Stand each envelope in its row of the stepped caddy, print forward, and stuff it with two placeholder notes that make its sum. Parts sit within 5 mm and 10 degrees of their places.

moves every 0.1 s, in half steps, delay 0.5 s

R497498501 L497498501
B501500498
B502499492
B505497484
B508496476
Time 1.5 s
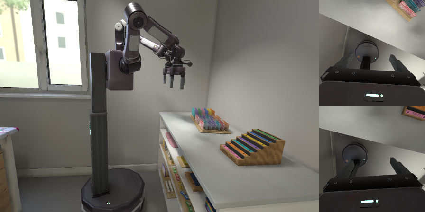C511 R526517498500600500546500411110e467430453 L516514583500600500546500411110e441419610

B510495468
B512494460
B514492454
B516491448
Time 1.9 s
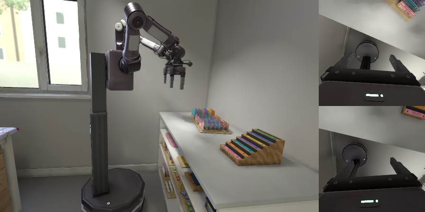C511 R526517496500600500544500410110e466430451 L518514581500600500544500410110e444419609

B517491442
B519490436
B520488432
B521487428
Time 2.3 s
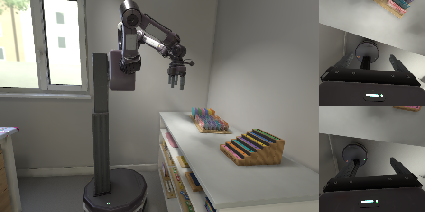C511 R526517485500600500535500406110e462430447 L526514570500600500535500406110e453419606

B522487424
B524487421
B524487420
B524486419
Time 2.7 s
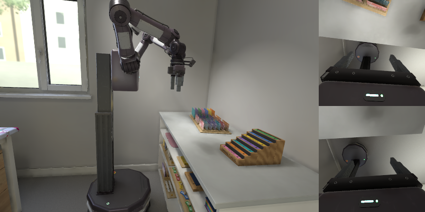C511 R521517464500600500517500401110e452430439 L537514548500600500517500401110e471419597

B524486418
B524486419
B524486420
B523486422
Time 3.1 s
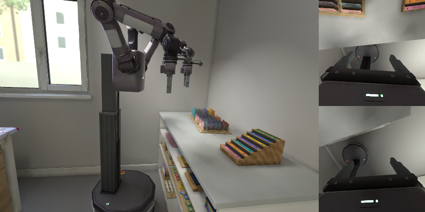C511 R510517439500600500493500400110e438430432 L546514517500600500493500400110e493419581

B522487425
B521488429
B520489433
B518490438
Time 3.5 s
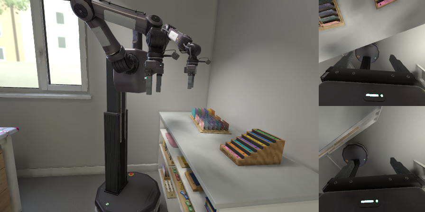C511 R493517417500600500469500405110e420430428 L546514483500600500469500405110e511419559

B517491444
B515492450
B513493457
B511494464
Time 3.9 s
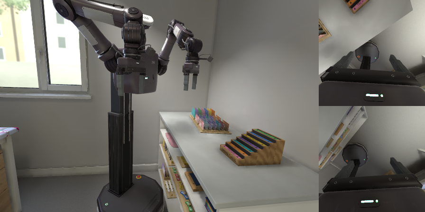C511 R470517400500600500446500416110e400430428 L538514450500600500446500416110e524419529

B509496471
B506497478
B504498486
hold
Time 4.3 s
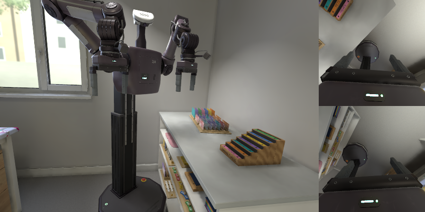C511 R453517392500600500433500425110e390430431 L529514431500600500433500426110e527419511

hold
hold
hold
hold
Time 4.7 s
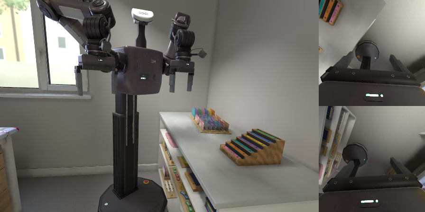C511 R446517389500600500428500430110e385430433 L524514423500600500428500430110e528419503

hold
L505504513498494504460
L511508528497488505460
L520514545495480511460
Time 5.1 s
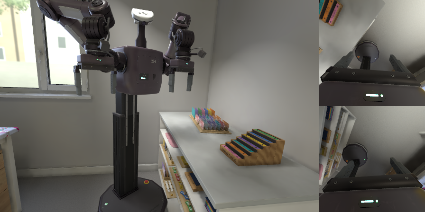C511 R446517390500600500428500430110e385430433 L524514423500600500428500430110e528419503

L527520560493472514460
L530524566494470517460
L530524566494468517460
L529526565494468517460e584526565
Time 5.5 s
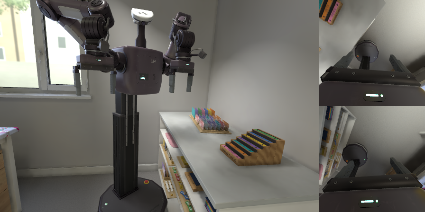C511 R446517389500600500428500430110e385430433 L524515425498600500430499428110e529419503

L529526565494468517469e594544572
L530524566494468517500e593556578
L532524567494468517500e585566586
L530524566494468517500e574574591
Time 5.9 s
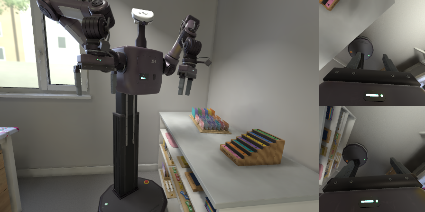C511 R446517390500600500428500430110e385430433 L531520439487599492450487414052e547419518

L531524564494468517500e562584597
L531524564494468517500e549592601
L531524564494468517500e533602607
L532524562494468517500e516608605
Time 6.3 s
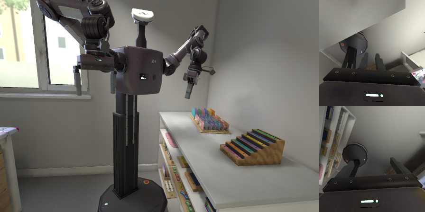C511 R446517389500600500428500430110e385430433 L537526451478596484472478407021e563427531

L532524562494468517500e498612606
L532524562494468517500e479612603
L531524564494468517500
L531522564494468517500
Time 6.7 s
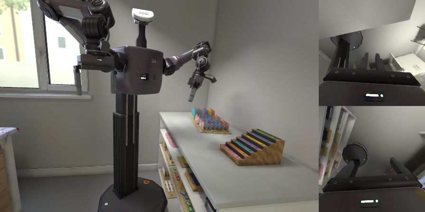C511 R446517390500600500428500430110e385430433 L545532466470591471502471404021e578452560

L532522562494468517500
L533520560494468517500e424572570
L535516561494468517500e420558559
L537514562494468517500e417540553
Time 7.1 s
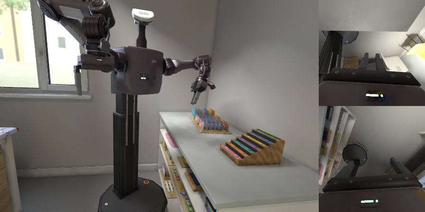C511 R446517390500600500428500430110e385430433 L551537478467586460526468409021e576471578

L537512562495468515500e423516545
L534508559498470514500e433494537
L534504554502470514500e447484528
L533502551507468512500e462484519
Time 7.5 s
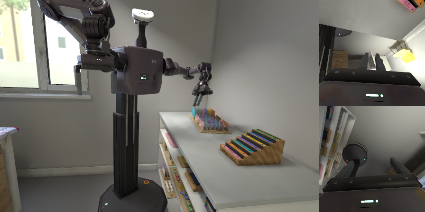C511 R446517390500600500428500430110e385430433 L558541492467579448552469420021e560491597

L532502549513468511500e472474516
L532502549515468510500e476468513
L531500551517468510500e482470509
L531496551515468510500e482468509
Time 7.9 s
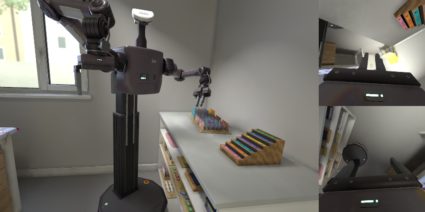C511 R446517390500600500428500430110e385430433 L568544507472573437575475439021e540495609

L533494551515468510500e484472506
L532494553515468510500e487468505
L533492551515470510500e494468504
L533492551517468510500e497462501
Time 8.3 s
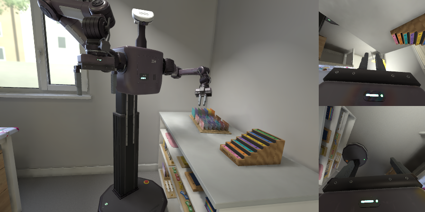C511 R446517390500600500428500430110e385430432 L575544518481578440590488457021e534489612

L531490551517468510500e498458499
L531488551515468510500e496456498
L531488551514468511500e502460496
L532488553514468511500e503454495
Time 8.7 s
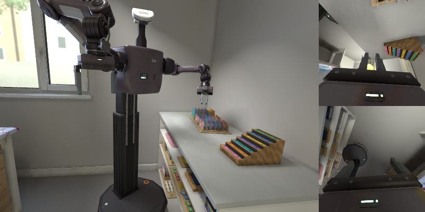C511 R446517390500600500428500430110e385430432 L582543530489583445598499479021e531482613

L532490553515468510500e504452491
L530490552515468510500e511462487
L530490552515470510500e513462486
L530490552515468510500e514460485
